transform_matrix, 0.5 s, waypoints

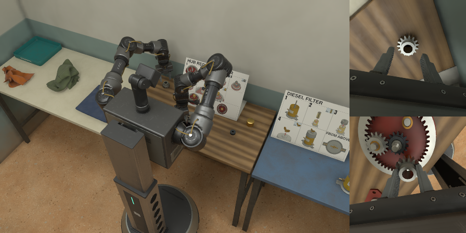R 341 -30 121, 0 0 -100, -70 -72 0, 33. L 629 288 73, 0 0 -100, 76 -65 0, 54. Base. Camera -710 -721 1565, 54 39 -75, 52 -85 -6
right matrix: 0.716 -0.698 0.002 0.341 -0.698 -0.716 -0.004 -0.030 0.004 0.001 -1.000 0.121; gripper: 0.033
left matrix: 0.646 0.764 0.000 0.629 0.764 -0.646 -0.004 0.288 -0.003 0.002 -1.000 0.073; gripper: 0.054
base: 0.000 0.000 0.000

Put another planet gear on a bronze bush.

right matrix: 0.716 -0.698 0.004 0.342 -0.698 -0.716 -0.001 -0.028 0.003 -0.002 -1.000 0.108; gripper: 0.000
left matrix: 0.653 0.757 -0.003 0.629 0.757 -0.653 -0.003 0.287 -0.004 0.000 -1.000 0.073
